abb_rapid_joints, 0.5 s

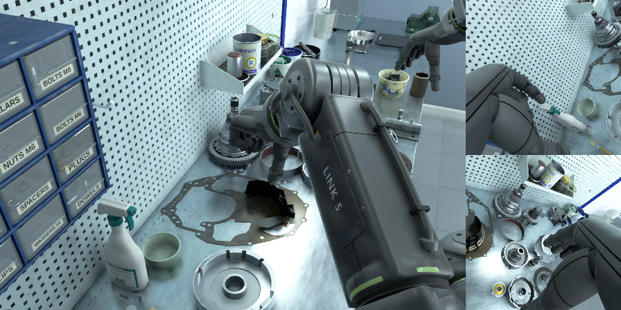R joints 152 16 -115 102 -69 69 -103, 449 8 540, 0 0 -100, 100 0 0, 81, tips 13 -10 103, 18 89 104, 3 90 105, -11 90 102, -24 88 86. L joints 60 134 -24 127 118 -65 18, 299 409 549, 15 7 -99, -98 -8 -15, 35, tips 13 -7 105, 13 -72 105, 5 -36 63, -8 -34 56, -18 -33 50. Torso joints 876. Camera -138 622 909, 75 -30 -59, -37 -93 0
T_ROB_R: MoveAbsJ [151.9,15.9,-114.7,101.8,-68.6,69.5,-103.3], vmax, fine, tool0;
T_ROB_R: g_MoveTo 80.6;
T_ROB_R: Set_thumb [12.5,-10.3,103.3];
T_ROB_R: Set_index [17.8,89.0,104.3];
T_ROB_R: Set_middle [3.3,89.6,105.3];
T_ROB_R: Set_ring [-10.6,89.9,102.2];
T_ROB_R: Set_little [-23.7,87.8,85.8];
T_ROB_L: MoveAbsJ [60.3,133.7,-24.1,127.1,117.8,-64.9,17.5], vmax, fine, tool0;
T_ROB_L: g_MoveTo 35.2;
T_ROB_L: Set_thumb [12.8,-6.6,104.5];
T_ROB_L: Set_index [13.2,-72.3,105.4];
T_ROB_L: Set_middle [5.1,-36.4,62.7];
T_ROB_L: Set_ring [-8.5,-33.9,55.7];
T_ROB_L: Set_little [-18.1,-33.0,50.5];
Set_torso [876.1];

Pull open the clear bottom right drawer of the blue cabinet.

T_ROB_R: MoveAbsJ [151.9,15.9,-114.7,101.9,-68.6,69.4,-103.3], vmax, fine, tool0;
T_ROB_L: MoveAbsJ [81.8,131.9,-62.3,140.3,51.2,-42.1,51.7], vmax, fine, tool0;
T_ROB_L: g_MoveTo 8.7;
T_ROB_L: Set_thumb [12.8,-25.9,104.6];
T_ROB_L: Set_index [13.2,-55.9,105.5];
T_ROB_L: Set_middle [4.9,-36.3,62.9];
T_ROB_L: Set_ring [-8.6,-34.2,55.7];
T_ROB_L: Set_little [-17.8,-33.0,50.5];
